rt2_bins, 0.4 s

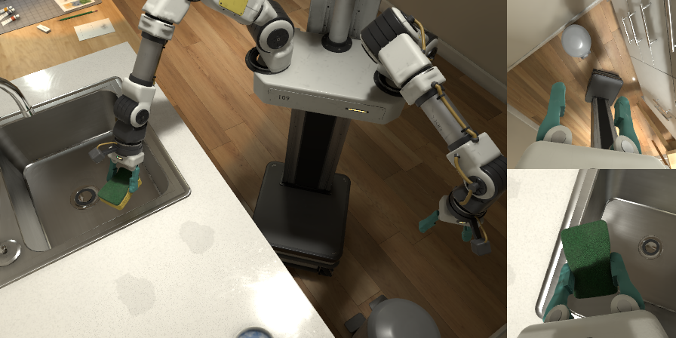R 484 -458 968, 47 -14 -87, -22 -97 4, 50. L 495 288 1064, 0 0 -100, 0 -100 0, 72. Camera 982 -21 1828, -58 -12 -81, -23 97 2

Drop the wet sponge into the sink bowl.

0 118 81 102 132 147 128 81 128 128 128 128 128 128 0
